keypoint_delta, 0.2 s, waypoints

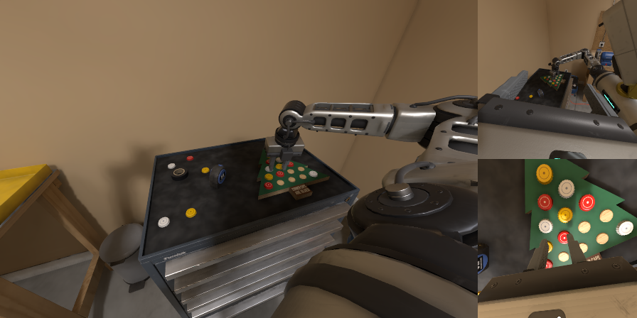R 139 345 458, -1 98 21, 100 0 6, 37. L -282 -69 76, 78 18 59, 55 25 -80, 110. Base. Head -42 34. Camera 401, 0 56 83, 100 0 0

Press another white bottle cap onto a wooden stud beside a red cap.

R430486459484499486478500516 L500500500 B500500500 E502499
